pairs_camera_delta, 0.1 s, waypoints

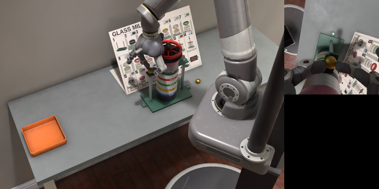R 34 -105 1506, 1 68 73, -67 -54 52, 17, tips 0 -23 158, 30 100 174, 0 18 160, -30 100 174. Base. Camera 1235, -2 -68 -73

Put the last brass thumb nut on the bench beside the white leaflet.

position x=+0 y=-6 z=-7 grip=-15 thumb thumb_x=+0 thumb_y=+4 thumb_z=-2 index index_x=+0 index_y=-5 index_z=+3 middle middle_x=+0 middle_y=-9 middle_z=-4 ring ring_x=+0 ring_y=-4 ring_z=+2 | base forward=+0 left=+0 turn_left=+0.0
